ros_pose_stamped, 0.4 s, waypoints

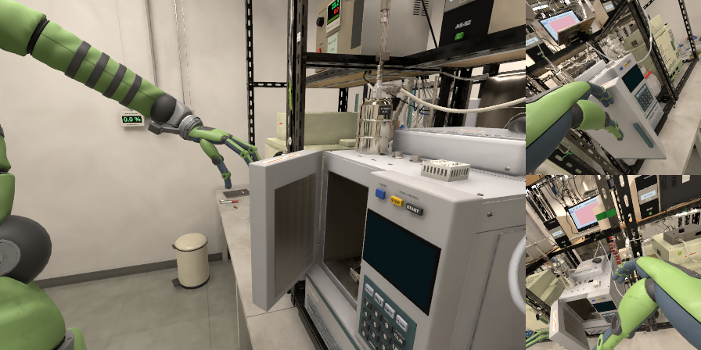R 414 -101 1504, 23 74 -63, 97 -26 4, 118, tips 15 -28 141, 23 110 144, 6 110 144. L 436 379 1200, 31 -20 -93, -78 51 -37, 66, tips 16 -33 147, 24 -114 143, 6 -115 144. Camera 368 -194 1363, 24 94 -25, 97 -26 -1
right_pose: {position: {x: 0.4144, y: -0.1013, z: 1.5036}, orientation: {x: -0.711, y: -0.557, z: -0.351, w: 0.245}}
right_gripper: {position: 0.1181}
right_thumb: {thumb_x: 0.0151, thumb_y: -0.0277, thumb_z: 0.1408}
right_index: {index_x: 0.0232, index_y: 0.1102, index_z: 0.1438}
right_middle: {middle_x: 0.0062, middle_y: 0.1104, middle_z: 0.1438}
left_pose: {position: {x: 0.4358, y: 0.3791, z: 1.1999}, orientation: {x: -0.465, y: 0.866, z: -0.163, w: 0.089}}
left_gripper: {position: 0.0663}
left_thumb: {thumb_x: 0.0156, thumb_y: -0.0331, thumb_z: 0.1469}
left_index: {index_x: 0.0236, index_y: -0.1142, index_z: 0.1428}
left_middle: {middle_x: 0.0065, middle_y: -0.1145, middle_z: 0.1438}

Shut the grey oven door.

right_pose: {position: {x: 0.4144, y: -0.1012, z: 1.5036}, orientation: {x: -0.711, y: -0.557, z: -0.351, w: 0.246}}
left_pose: {position: {x: 0.4983, y: 0.3000, z: 1.1997}, orientation: {x: -0.436, y: 0.880, z: -0.170, w: 0.086}}
left_gripper: {position: 0.0660}
left_thumb: {thumb_x: 0.0158, thumb_y: -0.0324, thumb_z: 0.1468}
left_index: {index_x: 0.0237, index_y: -0.1145, index_z: 0.1427}
left_middle: {middle_x: 0.0065, middle_y: -0.1146, middle_z: 0.1437}
